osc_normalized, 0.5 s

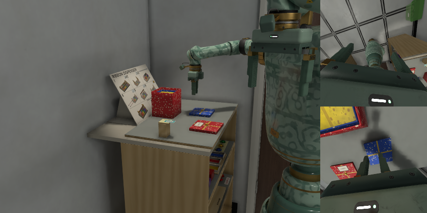R 335 -545 140, 1 -1 -100, -52 -86 1, 28. L 379 379 368, 1 0 -100, 50 -86 0, 110. Base. Camera 700 948 502, -11 -95 -28, -99 12 -3

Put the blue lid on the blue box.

[-0.240, 0.031, -0.383, 0.002, 0.001, 0.007, 0.49, 0.000, 0.000, 0.000, 0.000, 0.000, 0.000, -1.00, 0.000, 0.000, 0.000]
